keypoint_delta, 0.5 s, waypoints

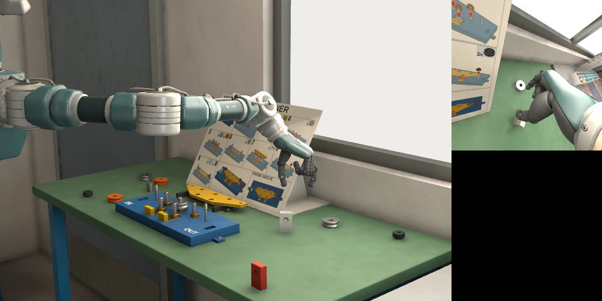R 179 485 1669, -1 100 -1, 100 1 -3, 36, tips 15 12 124, 15 82 125, 6 43 74, -10 40 66, -22 39 60. Base. Camera 602, 0 23 97, 100 2 0

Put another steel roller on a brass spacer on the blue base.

R583554489506501495497500504t500500500i500499500m500500500r500500500l501500500 B500499500
